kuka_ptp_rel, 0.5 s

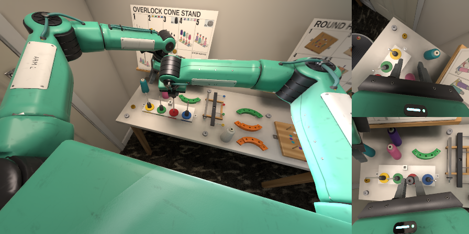R joints 93 2 -92 98 -115 85 87, 545 149 181, 45 10 -89, 20 -98 -1, 23. L joints 105 34 -114 83 95 -103 -20, 632 309 173, -21 42 -88, 90 43 -1, 42. Torso joints 566. Base. Camera 127 22 587, 56 16 -81, 27 -96 0

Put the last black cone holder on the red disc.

R: PTP_REL {A1 -0.24, A2 -0.42, A3 -0.24, A4 -0.62, A5 -0.09, A6 0.05, A7 0.28}
R: GRIP(0.0)
L: PTP_REL {A1 4.98, A2 11.59, A3 0.28, A4 11.94, A5 -17.38, A6 13.37, A7 -47.07}
